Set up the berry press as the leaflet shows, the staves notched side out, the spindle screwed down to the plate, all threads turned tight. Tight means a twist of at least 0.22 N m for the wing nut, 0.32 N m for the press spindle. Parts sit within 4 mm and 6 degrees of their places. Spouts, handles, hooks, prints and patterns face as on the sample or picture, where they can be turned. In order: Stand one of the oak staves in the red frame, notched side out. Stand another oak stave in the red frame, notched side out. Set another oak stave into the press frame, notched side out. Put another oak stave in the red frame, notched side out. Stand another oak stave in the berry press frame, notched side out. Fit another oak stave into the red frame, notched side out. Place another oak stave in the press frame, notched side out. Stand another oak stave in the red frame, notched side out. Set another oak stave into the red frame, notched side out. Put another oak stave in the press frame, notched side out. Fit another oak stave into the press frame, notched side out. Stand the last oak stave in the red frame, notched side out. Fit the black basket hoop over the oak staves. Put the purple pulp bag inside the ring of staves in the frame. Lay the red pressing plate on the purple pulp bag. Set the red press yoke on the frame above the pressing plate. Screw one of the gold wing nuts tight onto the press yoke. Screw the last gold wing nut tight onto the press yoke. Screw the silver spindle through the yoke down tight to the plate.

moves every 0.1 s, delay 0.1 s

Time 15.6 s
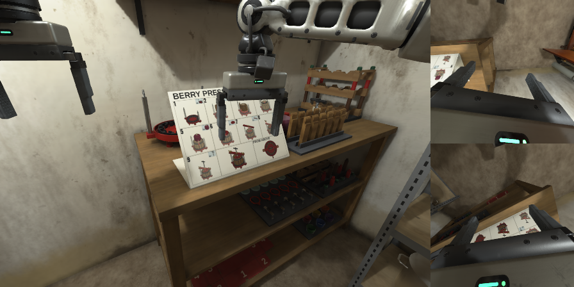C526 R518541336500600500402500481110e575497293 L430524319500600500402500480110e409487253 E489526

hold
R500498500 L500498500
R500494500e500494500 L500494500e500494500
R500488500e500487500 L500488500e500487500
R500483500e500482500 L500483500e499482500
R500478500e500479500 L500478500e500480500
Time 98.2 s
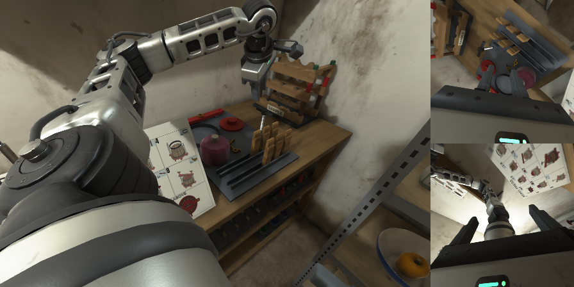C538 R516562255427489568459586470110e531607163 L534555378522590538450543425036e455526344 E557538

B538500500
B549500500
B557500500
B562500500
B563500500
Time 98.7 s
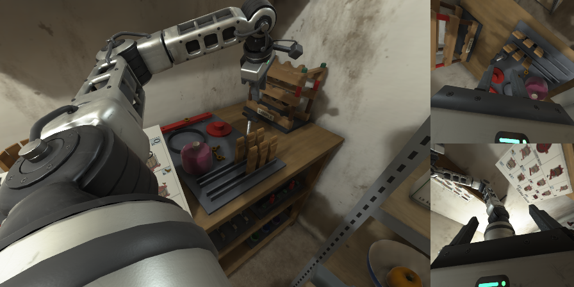C538 R516562255427489568459586470110e530606162 L534556378522590537450543425036e454526343 E557538

B561500500
B556500500
B549500501
B539500501
B527500500
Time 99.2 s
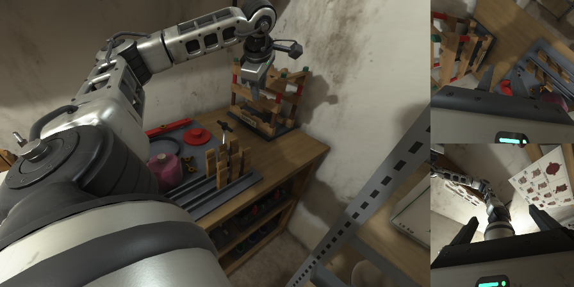C538 R516562255427489568459586470110e530606162 L534556378522590537450543425036e453526343 E557538

B513500500
B503500503
B499500512
B499500525
L499500501 B500500537
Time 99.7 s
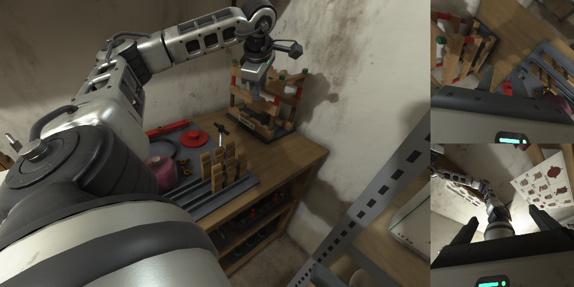C538 R516562255427489568459586470110e530606163 L534556378522590537450543425036e454526343 E557538

B501500548
R499500500 B501500557
L499500500 B500500565
B500500571
B500500575
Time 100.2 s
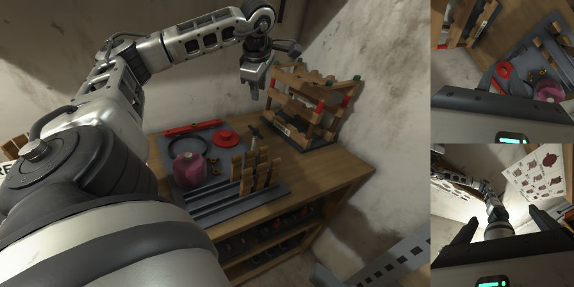C538 R516562255427489568459586470110e530606162 L534555378522590537450543425036e453526343 E557538

B500500577
B500500577
B500500575
B500500570
R500500500 B500500563
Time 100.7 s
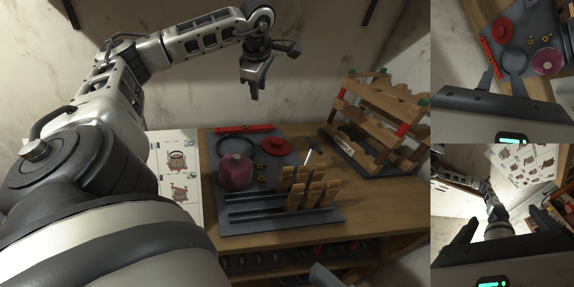C538 R516562255427489568459586470110e530606162 L534555378522590537450543425036e453526343 E557538

B500500555
B500500546
B500500535
L501500499 B500500523
B500500510
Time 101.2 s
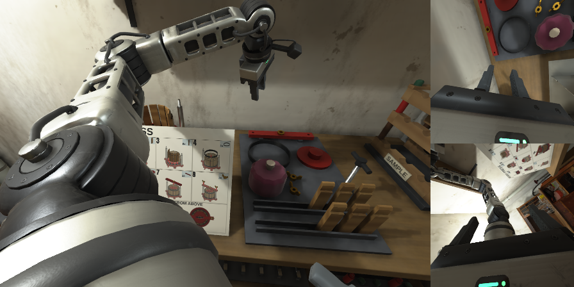C538 R516562255427489568459586470110e530606162 L534555378522590537450543425036e453526343 E557538

L502500500
R501500500
hold
hold
L506505490501509504500
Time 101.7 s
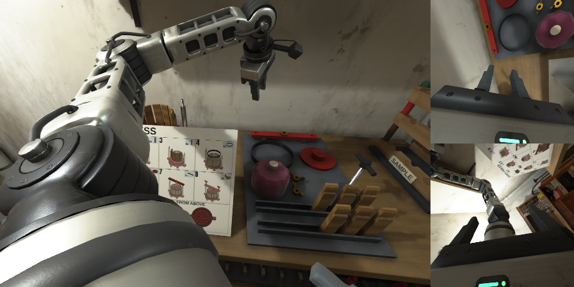C538 R516562255427489568459586470110e530606163 L534556378522590537450543425036e454526343 E557538

L512510480501519509500
L518515471502528513500
L521517466502533515500
L522519464502535516500
L522519464501536515500
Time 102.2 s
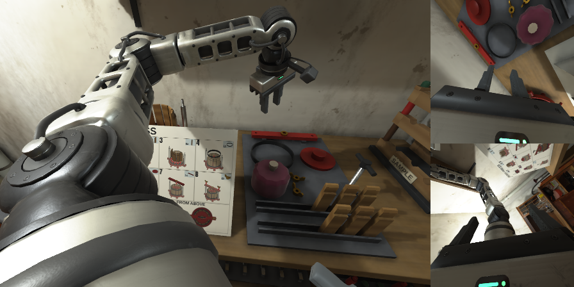C538 R516562255427489568459586470110e530606163 L543563362518594530412529463036e463525345 E557538

L522519463500536514500
L522519463500536513500e526497501
L522519464500537512500e527497500
L522518464499537511500e529500499
L522518464498537511500e533500497
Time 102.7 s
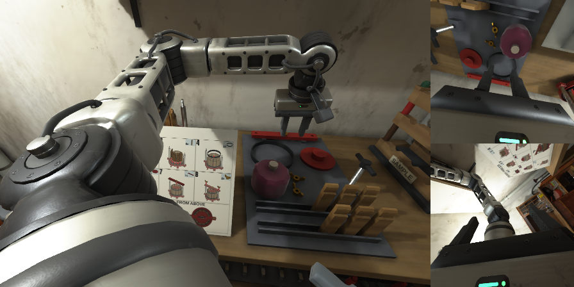C538 R516562255427489568459586470110e530606163 L555574343512597520405505529036e478525345 E557538

L523518464498538510500
L523518463498538509500
L522519463497538508500
L522518464497538507500
L522518464497538506500
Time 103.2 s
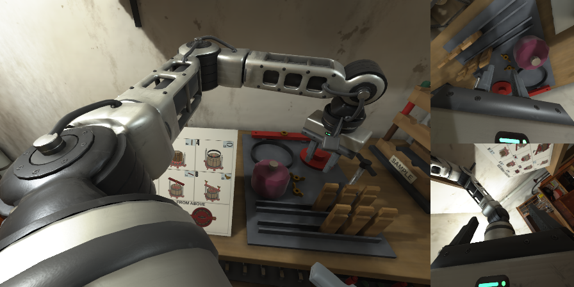C538 R516562255427489568459586470110e530606163 L567584323505599509447495585036e496527342 E557538

L522518464496538505500
L521517465496537505500
L517514471496531504500
L513511478497523502500
L507506489498513501500
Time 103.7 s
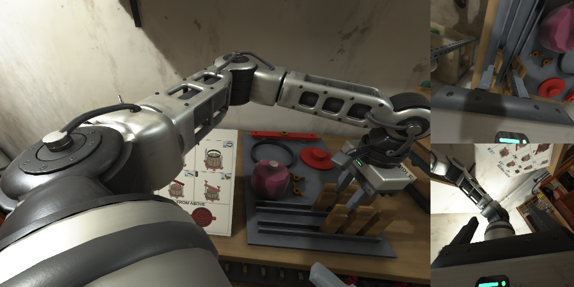C538 R516562255427489568459586470110e530606163 L577592306500600501505499600036e511532335 E557538

hold
L500500500
hold
L500502500
L500515500
L500529501500500499500
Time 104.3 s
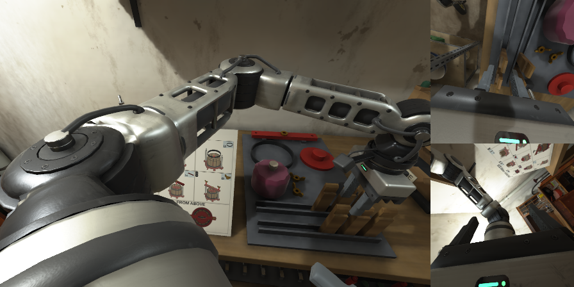C538 R516562255427489568459586470110e530607163 L578593305500600500509500600036e512533334 E557538

L501536501
L501533501e502513498
L500520499e503505498
Le500500500
hold
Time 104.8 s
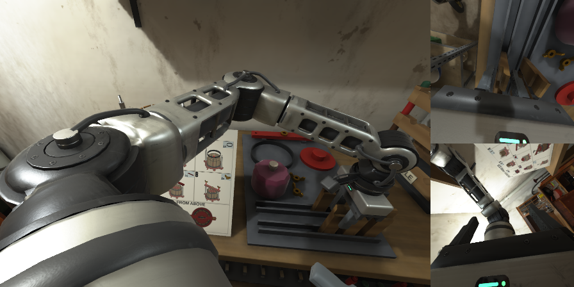C538 R516562255427489568459586470110e530607163 L578608305500600500509500600036e513538334 E557538

hold
L500500501500499500464
hold
L500500500500500500500
hold
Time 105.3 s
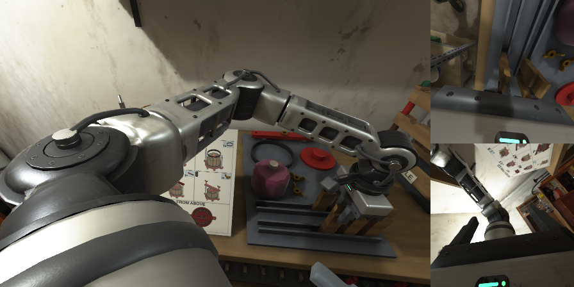C538 R516562255427489568459586470110e530607163 L578607305500600500509500600015e512538334 E557538

L500498500
L500486500
L498473502500498500500
L491467509500492500500
L482467517500484500500
L471470527500474500500
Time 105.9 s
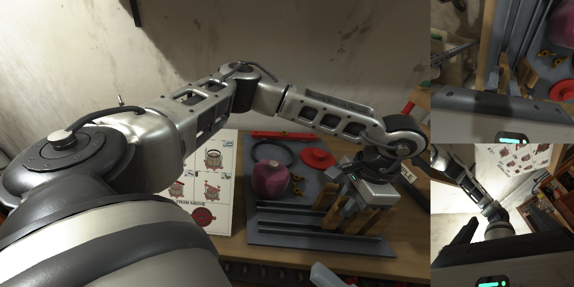C538 R516562255427489568459586470110e530607163 L575596308501600500500500600015e507532337 E557538

L463474535500466500500
L459476539499463500500
L459478540499462501500
L459479539500462501500
L459479538500462501500
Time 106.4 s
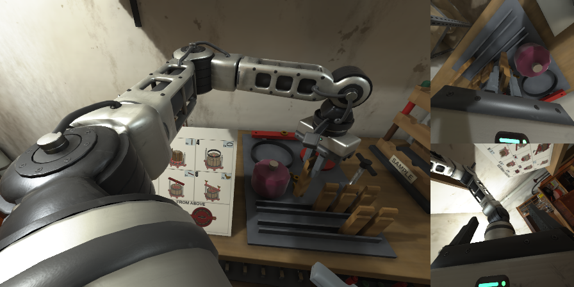C538 R516562255427489568459586470110e530607163 L555583327501600500440501580015e482528345 E557538

L459480538500462500500
L459482537499462500500e457495499
L459485534499463501500
L459487532500463501500
L459490530500462500500
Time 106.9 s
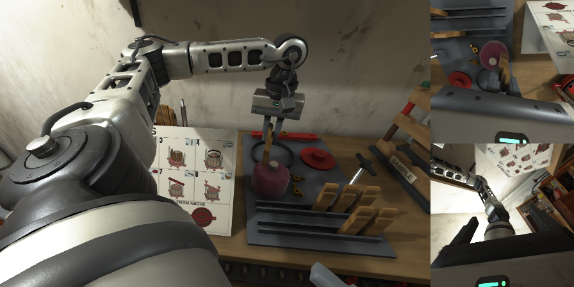C538 R516562255427489568459586470110e530607163 L533573347500600499402501522015e459527344 E557538

L460492529500462500500
L460495527500462501500
L460497524500463501500
L459500522500463500500
L459502521500462500500
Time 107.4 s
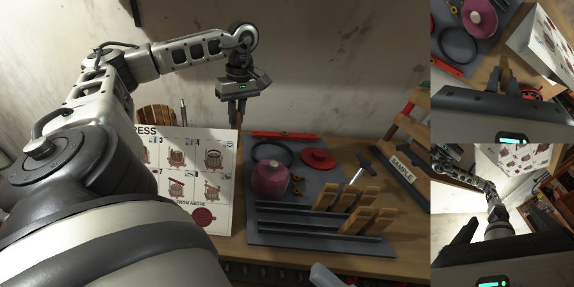C538 R516562255427489568459586470110e530606163 L511570361500600500412500453015e441531339 E557538

L459504519500462500500
L459504518500463500500
L459505519500463501500
L459505519499462501500
L458506519500462500500e484508486
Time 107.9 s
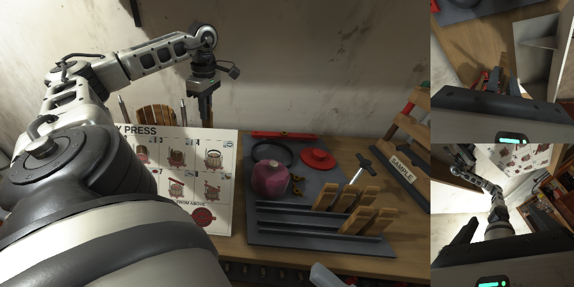C538 R516562255427489568459586470110e530606163 L489572372500600500464500407015e429534332 E557538

L457506519500463500500e484510487
L457506520500463500500
L457507520500462500500
L456507520500462501500
L455507520500463501500
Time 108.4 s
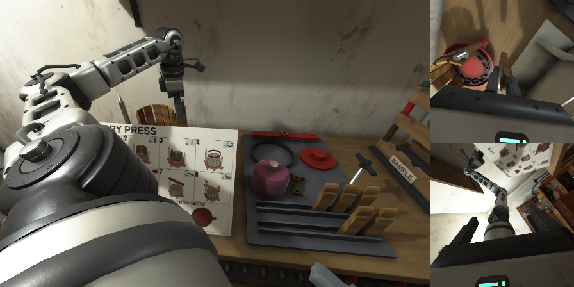C538 R516562255427489568459586470110e530606163 L465576383501600499534499406015e422537327 E557538

L455508520500463500500
L455508520500463500500
L454508521501462501500e501503501
L454508521501462501500
L455509521500463501500
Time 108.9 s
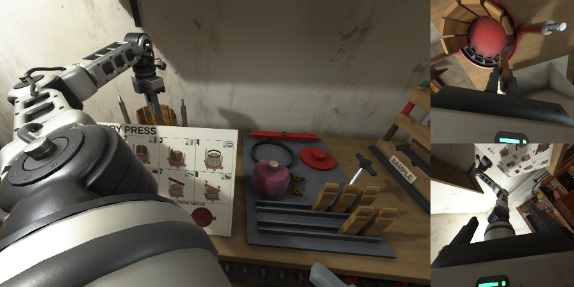C538 R516562255427489568459586470110e530607163 L440580394500600500587499451015e421538326 E557538

L456509521500464501500
L461513519500468501500
L468517515501474500500
L481520509501484500500
L492521504500494501500
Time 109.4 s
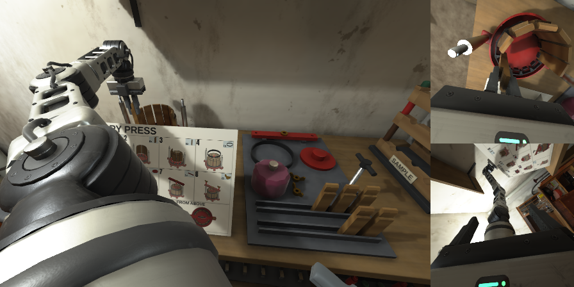C538 R516562255427489568459586470110e530607163 L420587403501600500600499508015e428535332 E557538

L499513502500499501500
hold
L500500500
hold
hold
L501501501
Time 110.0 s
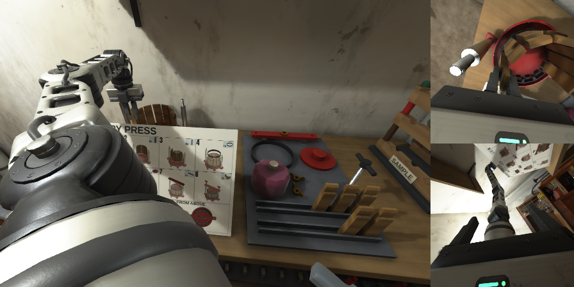C538 R516562255427489568459586470110e530607163 L419592404500600500599500510015e429535333 E557538

L501503501
L501506501
L500509500
L500510500
L500510500
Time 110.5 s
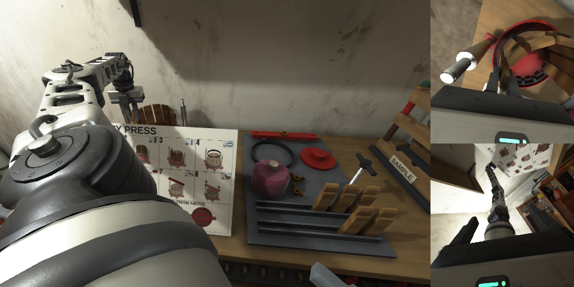C538 R516562255427489568459586470110e530607163 L419595404500600500599500510015e430535333 E557538

L500510500
L500509500
L500505500
hold
hold
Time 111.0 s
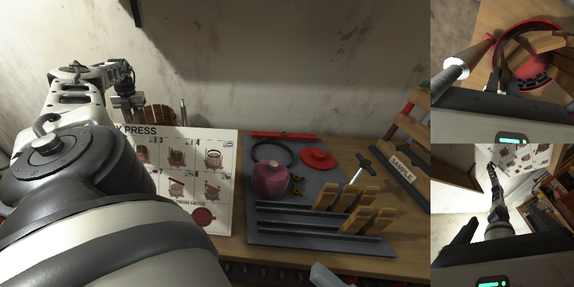C538 R516562255427489568459586470110e530607163 L419599404499600500599501510015e431536334 E557538

L500503500500500499521
hold
hold
hold
L500497500
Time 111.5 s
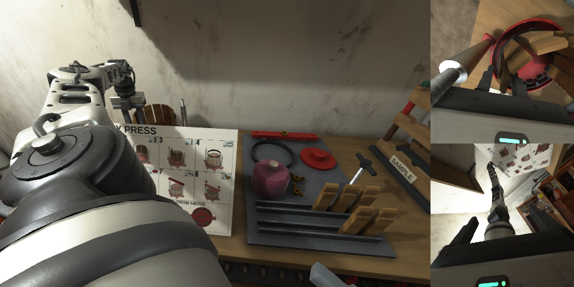C538 R516562255427489568459586470110e530607163 L419599404500600500599500510036e431536334 E557538

L500484501
L501470500
L502464499500501500500
L507467498500503500500
L522477494500508501500
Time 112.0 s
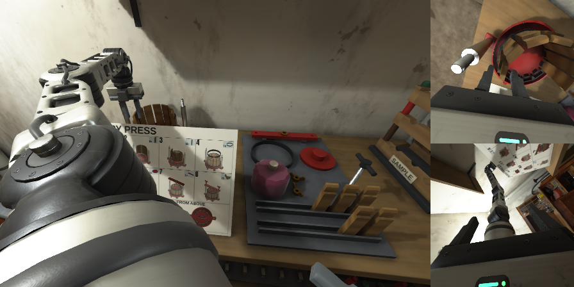C538 R516562255427489568459586470110e530607163 L420587404501600500600499509036e429535332 E557538

L538487490500514501500e487507489
L552496486500519500500e489508490
L560503485500522500500e494505495
L562507484499523500500e500500500
L562508484499523499500e505499504
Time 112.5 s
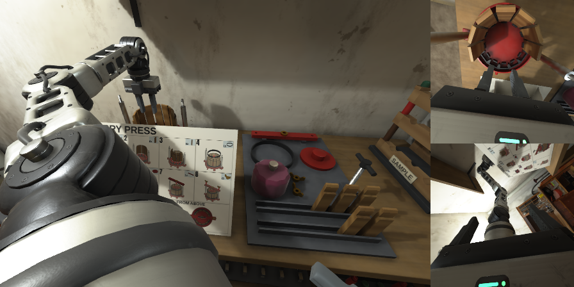C538 R516562255427489568459586470110e530607163 L447584397499600500597501474036e424537329 E557538

L563507484499522499500e509498507
L564507484500522499500
L563508484500521500500
L562509485500520500500
L562509485499519499500
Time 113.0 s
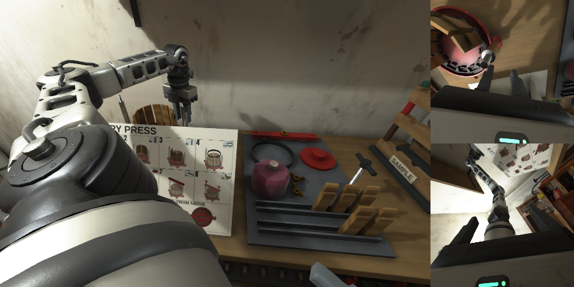C538 R516562255427489568459586470110e530607163 L477587389499600500581501441036e432534335 E557538

L562509484499518499500
L561508483500518499500
L560507480500518499500
L558505476500517500500e536493512
L557504471500516500500e536491510
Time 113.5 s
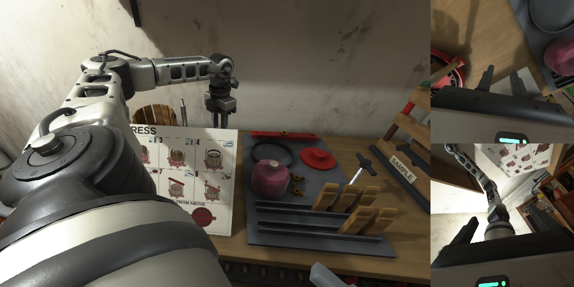C538 R516562255427489568459586470110e530606163 L510592379500600500556500417036e451531343 E557538

L555503468501516499500
L552502465500516499500
L551501461500515500500
L549500459500514500500
L547500457500514500500
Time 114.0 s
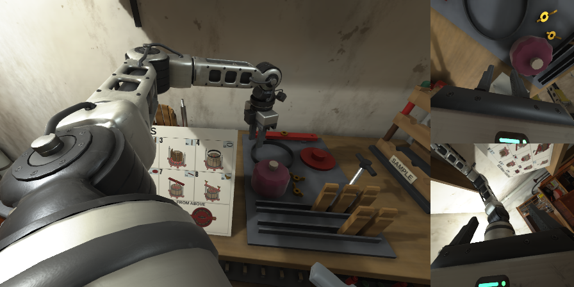C538 R516562255427489568459586470110e530607163 L539593360499600500530500405036e471529346 E557538

L546499456500513499500
L545499456500513499500e544494494
Re500500500 L545499456499513500500
L545498456500513500500
L543498457500512500500
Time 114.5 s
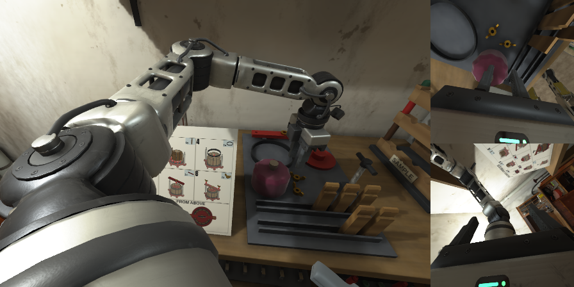C538 R516562255427489568459586470110e530606163 L564593336500600500505500400036e495526342 E557538

L535499464500510499500
L526499473500508499500
L514500486
hold
hold
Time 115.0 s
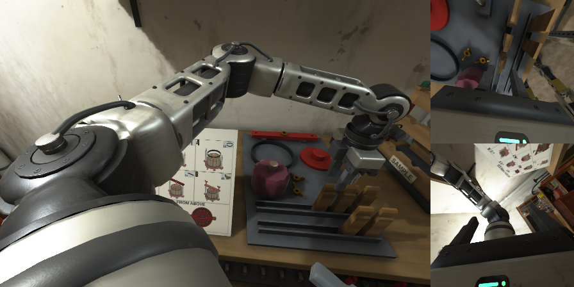C538 R516562255427489568459586470110e530606163 L578592321500600500491500400036e508527336 E557538

hold
L500500500
L500500500500501500500e500508501
Le499517502
Le499520502
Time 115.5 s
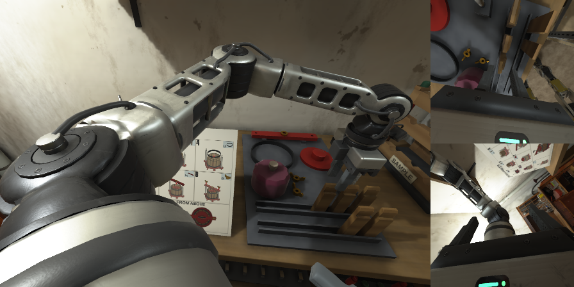C538 R516562255427489568459586470110e530607163 L578592321500600500491500400036e508530337 E557538

Re501500500 Le499519501
Le500515500
L500500500
hold
hold
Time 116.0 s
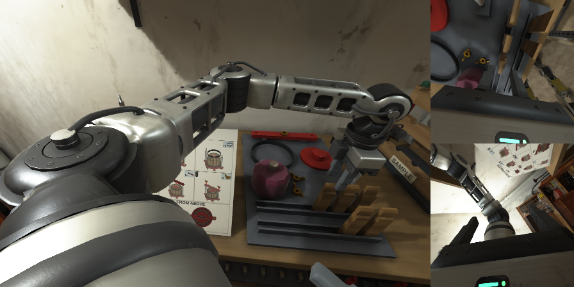C538 R516562255427489568459586470110e530606163 L578592322500600500491500400036e507536337 E557538

L501515500
L501531500
L500537500
L500532500499499500500
L500520500
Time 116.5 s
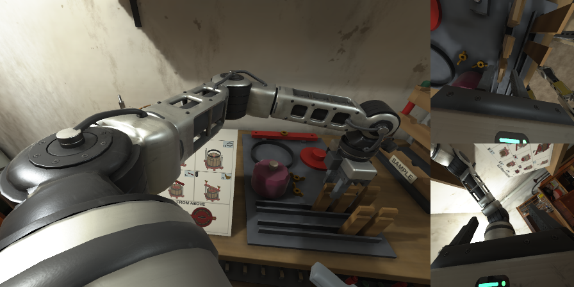C538 R516562255427489568459586470110e530606163 L578604322500600500491500400036e508542336 E557538

L500507499500500500500
hold
hold
L500500501500500500464
hold
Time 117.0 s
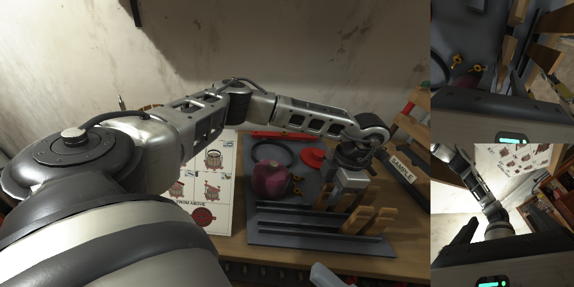C538 R516562255427489568459586470110e530607163 L578608321500600500491500400036e508543336 E557538

hold
hold
L499497500
L499484500
L498469502
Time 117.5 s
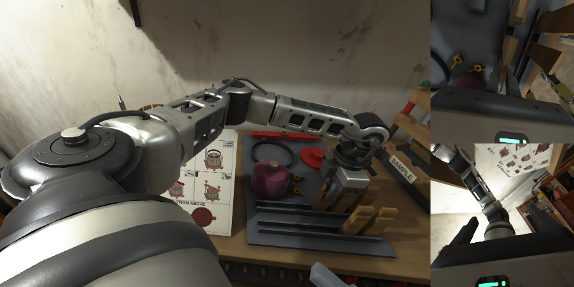C538 R516562255427489568459586470110e530606163 L578607322500600500491500400015e507542336 E557538

L488459511500503500500
L476456522500506500500
L465458530500508499500
L460462534501509499500
L457465537501510500500
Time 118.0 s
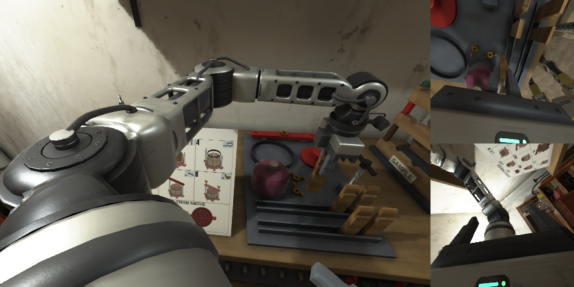C538 R516562255427489568459586470110e530607163 L566585332501600500482500402015e492532343 E557538

L456466537500510500500
L453470537500510500500
L450475536501510500500
L446482535501510501500
L444488534500510501500
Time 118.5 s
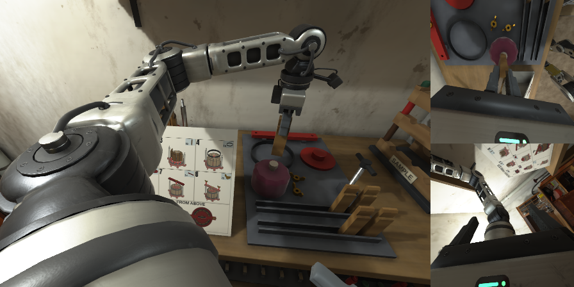C538 R516562255427489568459586470110e530607163 L538568354502600501462502407015e467529346 E557538

L442494532500510501500
L440499531500510501500
L439505528501510501500
L439508527500509501500
L439510525500509501500
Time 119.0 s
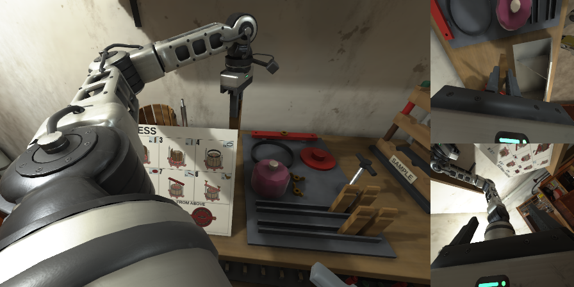C538 R516562255427489568459586470110e530607163 L509568368501600501447501415015e442532340 E557538

L439510524500509501500
L438511523500509501500
L438511522500508501500
Re500499500 L437512521500508501500e475505481
L437511520500508500500e479506483
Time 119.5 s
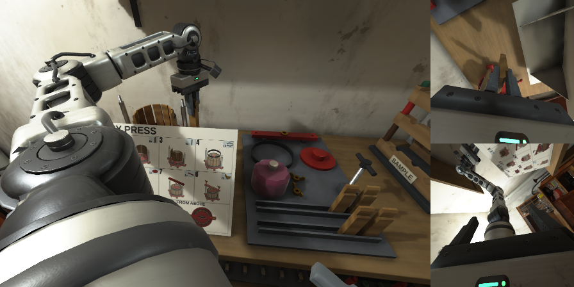C538 R516562255427489568459586470110e530606163 L475574381500600500435500424015e425533329 E557538

L437511519500508500500e482504483
L436512517500508501500e486502486
L436512516501509501500e489501490
L437513516501508501500e493501493
L441516515500507501500
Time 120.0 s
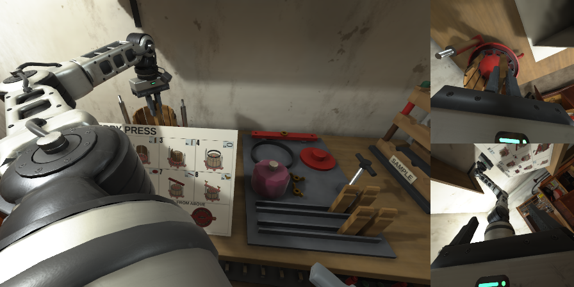C538 R516562255427489568459586470110e530607162 L441580391501600500424500435015e418535323 E557538

L450519513500507501500
L469523508
L487524504
L497515502
hold
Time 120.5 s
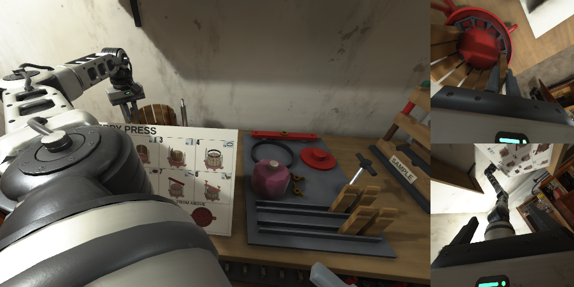C538 R516562255427489568459586470110e531607163 L422591395500600500420499441015e419535323 E557538

hold
hold
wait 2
L501500500500501500500
hold
hold
